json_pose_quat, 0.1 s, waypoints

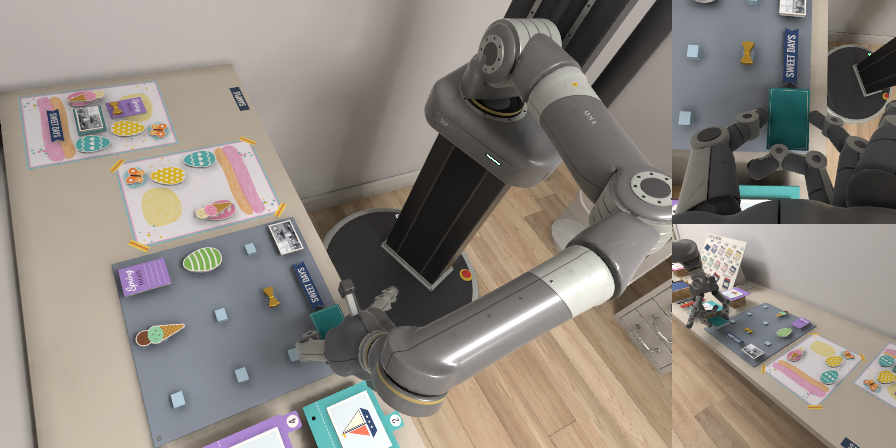R 598 106 879, -20 -51 -83, -94 34 2, 54, tips 0 -33 175, 30 126 155, 0 44 178, -30 -25 119. Camera 916 242 1631, -52 -31 -80, -69 70 18
{"arm": {"position": [0.598, 0.106, 0.879], "rotation": [0.240, 0.551, -0.783, 0.158], "gripper": 0.054, "thumb": [0.000, -0.033, 0.175], "index": [0.030, 0.126, 0.155], "middle": [0.000, 0.044, 0.178], "ring": [-0.030, -0.025, 0.119]}}

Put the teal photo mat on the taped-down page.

{"arm": {"position": [0.592, 0.049, 0.894], "rotation": [0.240, 0.554, -0.782, 0.157], "gripper": 0.039, "thumb": [0.000, -0.029, 0.174], "middle": [0.000, 0.039, 0.177]}}
